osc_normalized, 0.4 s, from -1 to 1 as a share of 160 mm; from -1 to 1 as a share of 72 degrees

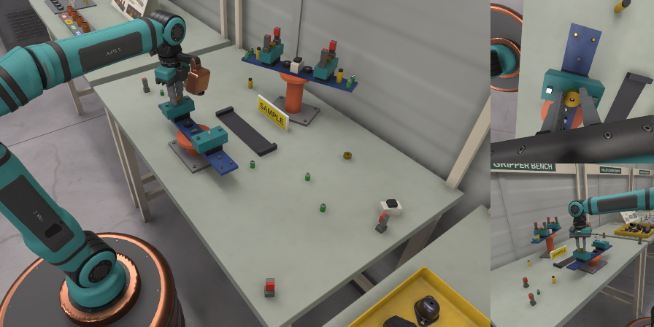R 462 189 153, 0 0 -100, 81 59 0, 23. Base. Camera 221 -806 787, 32 67 -67, 90 -44 0

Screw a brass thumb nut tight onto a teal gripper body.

[0.000, 0.000, 0.000, -0.001, -0.001, -0.664, 1.00, 0.000, 0.000, 0.000]
